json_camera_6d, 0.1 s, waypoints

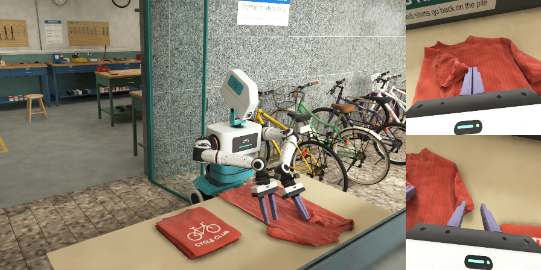R 311 386 1619, 20 98 0, -81 16 -57, 44. L 509 405 1743, 39 87 -31, -81 16 -57, 2. Base. Camera 1741, 2 -95 -30
{"right": {"position": [0.311, 0.386, 1.619], "rotation": [0.556, -0.119, -0.822, -0.806, 0.164, -0.569], "gripper": 0.044}, "left": {"position": [0.509, 0.405, 1.743], "rotation": [0.442, -0.474, -0.761, -0.806, 0.162, -0.569], "gripper": 0.002}, "base": [0.000, 0.000, 0.000]}

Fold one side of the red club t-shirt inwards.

{"right": {"position": [0.311, 0.385, 1.620], "rotation": [0.558, -0.121, -0.821, -0.804, 0.164, -0.571], "gripper": 0.044}, "left": {"position": [0.508, 0.407, 1.743], "rotation": [0.449, -0.467, -0.762, -0.806, 0.156, -0.570], "gripper": 0.001}, "base": [0.000, 0.000, 0.000]}
